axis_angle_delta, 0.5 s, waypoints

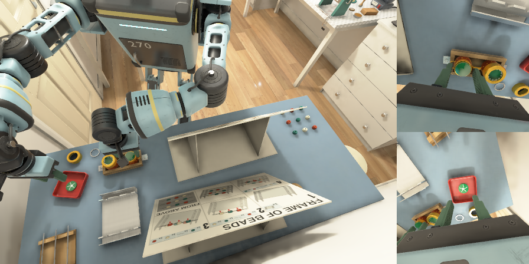R 677 -179 110, 0 1 -100, 15 -99 -1, 45. L 551 4 57, 0 0 -100, 33 -94 0, 48. Base. Camera 778 266 691, -49 -3 -87, -13 99 4

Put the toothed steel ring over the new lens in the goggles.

right position: -7.8 1.6 -1.4
left position: -3.2 2.0 6.7
base: 0.0 0.0 0.0
